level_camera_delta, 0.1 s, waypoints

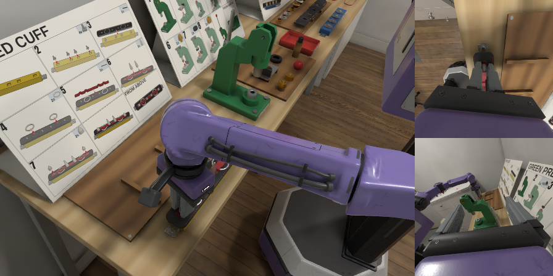R 154 299 965, -43 7 -90, -87 22 44, 94. L 5 524 331, 1 100 1, -71 0 71, 14. Camera 574, 7 71 70, 100 -10 0

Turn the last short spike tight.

R500500500 L501500500500592500486
